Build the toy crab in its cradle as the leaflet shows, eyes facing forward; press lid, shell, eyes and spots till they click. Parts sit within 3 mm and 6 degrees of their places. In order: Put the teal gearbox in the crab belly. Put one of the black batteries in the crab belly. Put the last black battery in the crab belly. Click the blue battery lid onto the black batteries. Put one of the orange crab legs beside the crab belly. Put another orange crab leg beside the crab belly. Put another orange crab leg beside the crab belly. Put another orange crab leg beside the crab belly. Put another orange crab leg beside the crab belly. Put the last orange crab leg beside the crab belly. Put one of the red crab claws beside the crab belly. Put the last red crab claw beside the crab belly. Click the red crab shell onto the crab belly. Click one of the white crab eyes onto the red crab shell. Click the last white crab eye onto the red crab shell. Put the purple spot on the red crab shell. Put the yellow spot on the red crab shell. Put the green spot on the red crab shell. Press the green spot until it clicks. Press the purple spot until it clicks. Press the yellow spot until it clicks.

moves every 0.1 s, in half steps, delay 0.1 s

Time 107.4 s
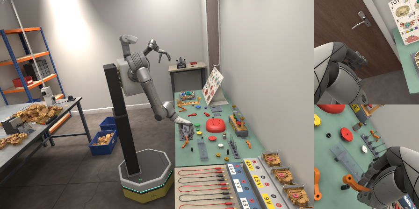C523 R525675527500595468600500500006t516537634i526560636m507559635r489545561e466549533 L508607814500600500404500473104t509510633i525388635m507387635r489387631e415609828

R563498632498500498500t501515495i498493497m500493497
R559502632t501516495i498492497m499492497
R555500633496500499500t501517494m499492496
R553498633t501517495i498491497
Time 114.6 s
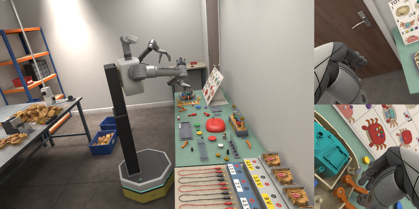C523 R556689736499595470600499494019t515531634i526566636m507566636r489546562e537607669 L508607815500600500404500473104t509510633i525388635m507387635r489387631e415609828

R502426488t499493500i499508500m500508500r500499506e518452485
R506408471t500498500i500504500e528436469
R515396441t500501500r500499503e539428441
R524392409e544406420
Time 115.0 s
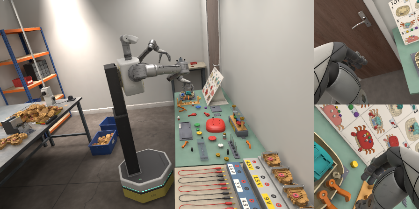C523 R557672732500596470600498494040t514522634i525578636m507578636r489544570e544594661 L508607815500600500404500473104t509510633i525388635m507387635r489387631e415609828

R534402381t500501500r500500501e544396394
R536416367e536416379
R535446361498502502500e526444370
R537470361
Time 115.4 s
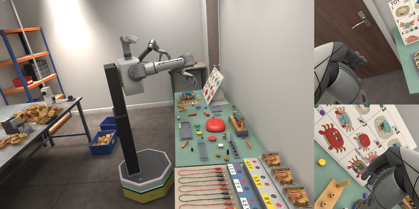C523 R564654709500596471600498494039t514523634i526578636m507578636r489544571e552577637 L508607815500600500404500473104t509510633i525388635m507387635r489387631e415609828

R539488360
R537498361498502500500
R537498363498504500500e490488374
R535500363e481482378
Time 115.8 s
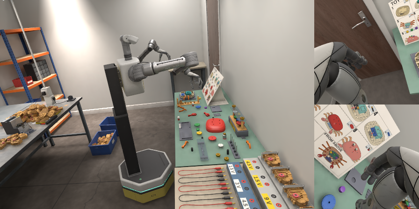C523 R572652681499596471600499493039t514523634i526578636m507578636r489544571e552574609 L508607815500600500404500473104t509510633i525388635m507387635r489387631e415609828

R537498363e471480381
R535500363e463498378
R537498363e454504378
R535500363e447500385
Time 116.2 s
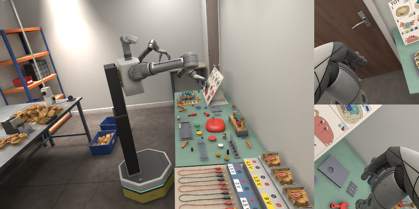C523 R579652653499595470600499492039t514523634i526578636m507578636r489544571e544572583 L508607815500600500404500473104t509510633i525388635m507387635r489387631e415609828

R537498363500502500500e441490394
R535498365e439488406
R535498365498502500500e438490417
R535498365e438488425
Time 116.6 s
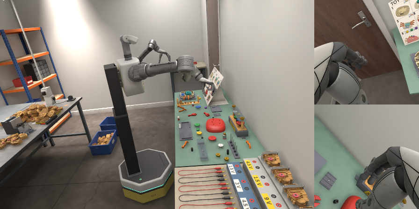C523 R587651626498595470600499491039t514523634i526578636m507578636r489544571e531569562 L508607815500600500404500473104t509510633i525388635m507387635r489387631e415609828

R535500365e437490433
R537498365e438490441
R537498365500502500500e444492450
R535498365e449492457
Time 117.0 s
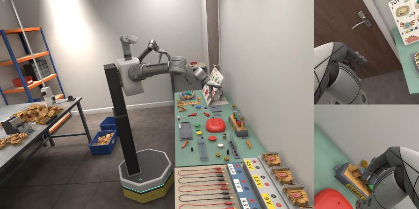C523 R595652598497595469600500491039t514523634i526578636m507578636r489544571e518567549 L508607814500600500404500473104t509510633i525388635m507387635r489387631e415609828

R535498365e456494466
R535498365500502498500e461498472
R536498367e471498480
R536500367
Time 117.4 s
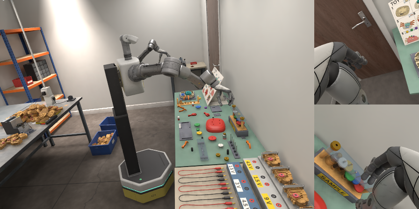C523 R602652573496595469599500490039t514523634i526578636m507578636r489544571e511566544 L508607814500600500404500473104t509510633i525388635m507387635r489387631e415609828

R536510367
R535530365
R536556367500502498500
R536580369e544550519
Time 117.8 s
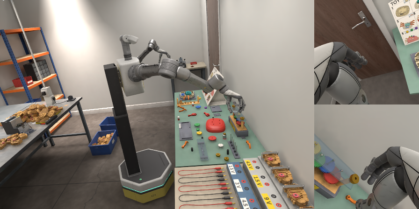C523 R611656542496595470599500489039t514523634i526578636m507578636r489544571e509569542 L508607814500600500404500473104t509510633i525388635m507387635r489387631e415609828

R534598379
R530602398
R519598430
R511588464
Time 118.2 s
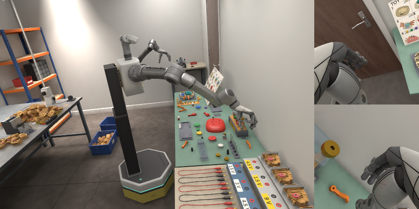C523 R617675519496595470599500489039t514523634i526578636m507578636r489544571e519583548 L508607814500600500404500473104t509510633i525388635m507387635r489387631e415609828

R502566488
R500542500
R499518504
hold
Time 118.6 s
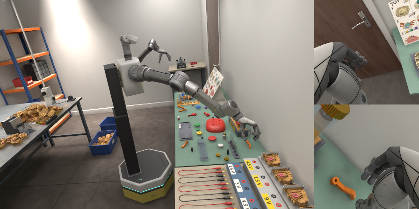C523 R618687515497595470599500489039t514523634i526578636m507578636r489544571e522592551 L508607814500600500404500473104t509510633i525388635m507387635r489387631e415609828

hold
hold
hold
R497500505
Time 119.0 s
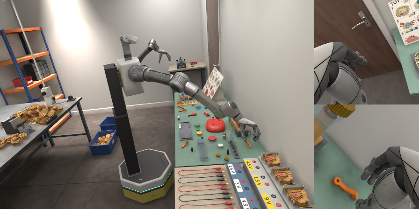C523 R618688516497595470599500489039t514523634i526578636m507578636r489544571e522592551 L508607814500600500404500473104t509510633i525388635m507387635r489387631e415609828

R495500507
hold
R496496503
hold
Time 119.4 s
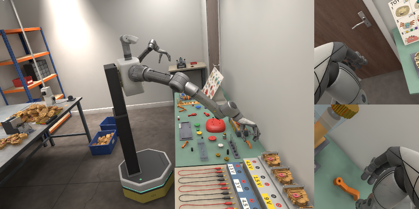C523 R618688516497595470599500489039t514523634i526578636m507578636r489544571e521592550 L508607814500600500404500473104t509510633i525388635m507387635r489387631e415609828

hold
R498502502500502500500t500502500i500498500m500498500
R498510502498504500500t501505500i500495500m500494500
R498518502t501505500i500495500
R498522500500504500500t501505500i500494500m500494500
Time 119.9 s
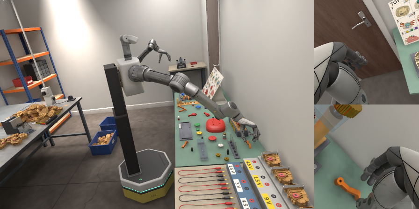C523 R618690517496595469599500487031t515527634i526574636m507573636r489544571e522594551 L508607814500600500404500473104t509510633i525388635m507387635r489387631e415609828

R498524500t501504500i500494500m500494500
R496526501500502500500t501504500i500494500m500494500
R498518500t501504500i500494500m500494500
R498512500t501504500i500494500m500494500
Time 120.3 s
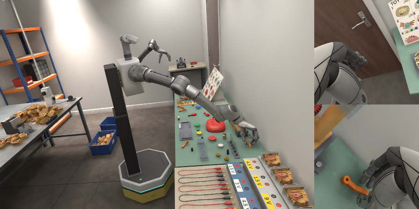C523 R618695516495595469599500485019t515532634i526567636m507566636r489544571e523599553 L508607814500600500404500473104t509510633i525388635m507387635r489387631e415609828

Rt501504500i500494500m500494500
Rt501504500i500494500m500494500
R496496501t501504500i500494499m500494499
Rt500499500i500494499m500494499
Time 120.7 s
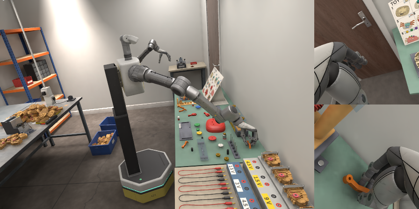C523 R618696516495595469599500485009t516535635i526560636m507560636r489544571e524600554 L508607814500600500404500473104t509510633i525388635m507387635r489387631e415609828

Rt500505499i499498499m500498499
Rt501513496i499496498m499496497r500500497
Rt502520493i498495497m499494496
Rt502518494i498493497r500500497
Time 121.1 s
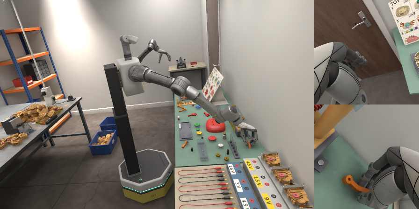C523 R618696516495595469599500485007t516536634i526559635m507559635r489544570e523600553 L508607814500600500404500473104t509510633i525388635m507387635r489387631e415609828

Rt502517494i498491497m499492496r500500497
R498490500t501516495m499491496r500500497
R496478503t501516495r500500497
R489452510t501516495r500501497
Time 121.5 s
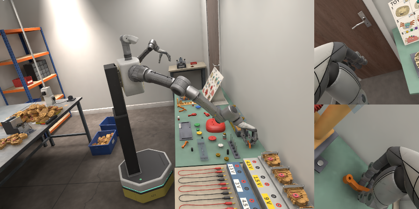C523 R619695516495595469599500485006t516537634i526559635m506559635r489544566e523600553 L508607814500600500404500473104t509510633i525388635m507387635r489387631e415609828

R479428523t501517495m500492496r500501497e479428471
R458406553500498500500t501517494r500501497
R434398585498496500500t501517494
R416404610498494500500t501517494r500501498
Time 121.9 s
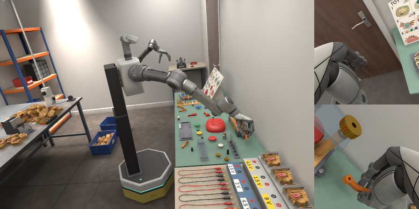C523 R613681524496595468599500486006t516537634i526559635m507558635r489545562e518586547 L508607814500600500404500473104t509510633i525388635m507387635r489387631e415609828

R407420626498494502500t501517494
R406450634500492502500t501517494r500501499
R408476634500492502500t501517494
R410494634498494502500t501517494
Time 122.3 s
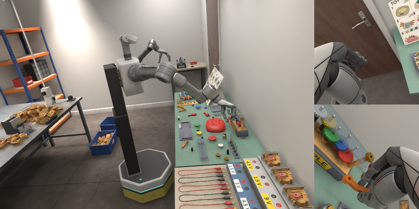C523 R595667549498594466600498491006t516537634i526559635m507559635r489546560e503571538 L508607814500600500404500473104t509510633i525388635m507387635r489387631e415609828

R412498633499494504500t501517494e505494503
R416500633499494504500t501517494e522502513
R420500632498494502500t501517494
R424502632498494502500t501517495
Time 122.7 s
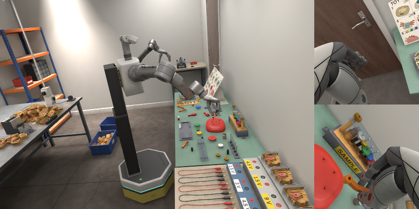C523 R578666576499594465600499495006t516537634i526559635m507559635r489546560e502570538 L508607814500600500404500473104t509510633i525388635m507387635r489387631e415609828

R428502631498494502500t501517495
R436502632498494502500t501517494e574540543
R442502631498494502500t501517494e584546558
R448502630498492502500t501517494e590546573
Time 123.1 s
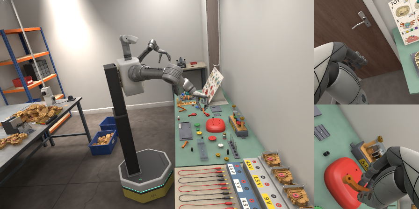C523 R565666602501593463600499500006t516537634i526559635m507559635r489546560e513576543 L508607814500600500404500473104t509510633i525388635m507387635r489387631e415609828

R452502629498492500500t501517494e595548586
R457500628498494500500t501517494
R463500625496494501500t501517494
R471498624496494501500t501517494
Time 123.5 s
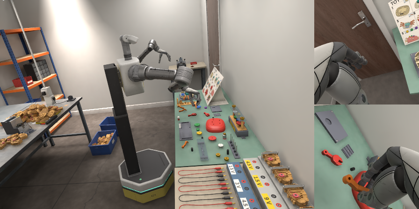C523 R556666629503593462600499504006t516537634i526559635m507559635r489546560e531586560 L508607815500600500404500473104t509510633i525388635m507387635r489387631e415609828

R477500625498494500500t501517494e571536629
R485500624498494502500t501517494e559526632
R489498623498492500500t501517494e553494642
R495498622498492500500t501517494e547450655
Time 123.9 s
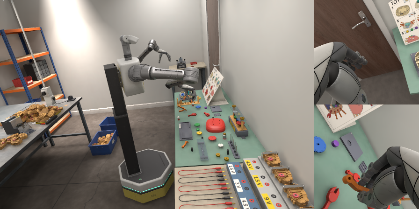C523 R551667658504591460600500510006t516537634i526559635m507559635r489546560e548594594 L508607815500600500404500473104t509510633i525388635m507387635r489387631e415609828

R501498621500492500500t501517494e536416664 Le504502499
R507498620500494500500t501517494e517432649
R511496620500494498500t500517494e504468629 Le500498500
R514498617498494500500t500517494e497500610
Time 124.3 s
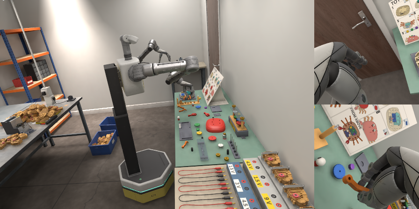C523 R552667680506591459599499514006t516537634i526559635m507559635r489546560e553583618 L508607815500600500404500473104t509510633i525388635m507387635r489387631e415609828

R521496618500494500500t500517494e490506603
R525500618500492500500t500517494e487512597
R529498619500492498500t500517494e479510598
R529504617500492498500t500517494
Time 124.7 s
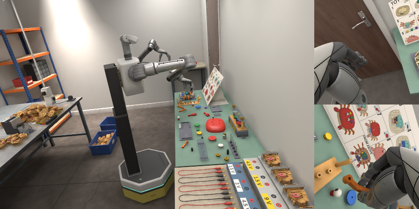C523 R558667708508590457598500519006t516537634i526559635m507559635r489546560e550583646 L508607815500600500404500473104t509510633i525388635m507387635r489387631e415609828

R531512617500492498500t500517494
R532536610t500517494
R532558598502494498500t500517495
R523572569502494498500t500517495
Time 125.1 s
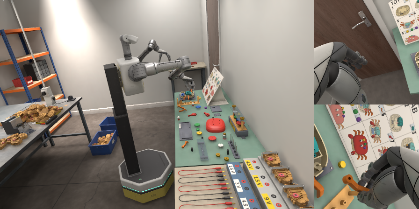C523 R563672729510589456598500521006t516537634i526559635m507559635r489546560e544588661 L508607815500600500404500473104t509510633i525388635m507387635r489387631e415609828

R514570540t500517494
R508552515t500517494
R504528501t500517494
R501512494502498498500t500517494
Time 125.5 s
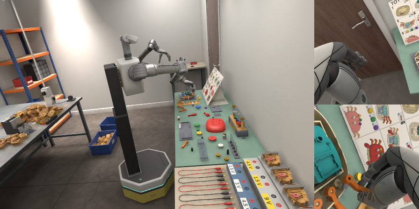C523 R566684738511589456597500523006t516537634i526559635m507559635r489546560e537599671 L508607815500600500404500473104t509510633i525388635m507387635r489387631e415608828

Rt500517494
Rt500517494m499493497
Rt500517494
Rt500517494
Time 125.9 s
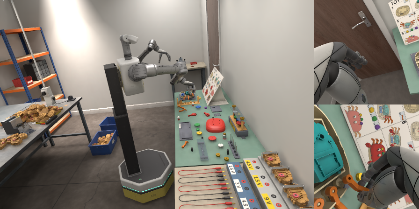C523 R566685737512589456597499524006t516537634i526559635m507559636r489546560e537601671 L508607815500600500404500473104t509510633i525388635m507387635r489387631e415609828

Rt500517494m499492496
R499498496t500517494
R499498494t500517494
R499498492t500517494
R499498494t500517494
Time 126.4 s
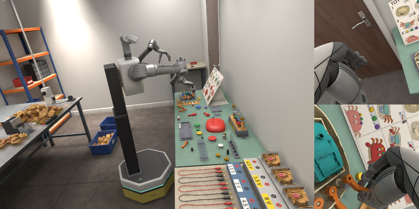C523 R566685737512589456597499524006t516537634i526559636m506559636r489546560e538601670 L508607815500600500404500473104t509510633i525388635m507387635r489387631e415609828

Rt500517494
Rt500517494
Rt500517494
R498498498502498502500t500517494
R496500499t500517494
R495504497502498500500t499517494
